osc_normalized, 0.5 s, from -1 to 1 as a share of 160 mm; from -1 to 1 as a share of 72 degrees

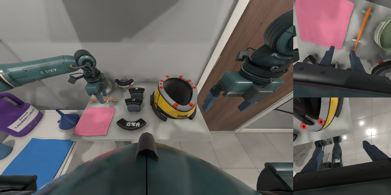R 302 -252 225, 0 0 -100, 0 -100 0, 110. L 461 229 98, 0 0 -100, 100 0 0, 43. Base. Head 0 47. Camera 109 0 478, 68 0 -73, 0 -100 0

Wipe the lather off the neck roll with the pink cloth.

[0.000, 0.000, 0.000, 0.000, 0.000, 0.000, -1.00, -0.451, 0.204, 0.124, 0.000, -0.001, -0.001, 0.09, 0.000, 0.000, 0.000, 0.000, 0.000]
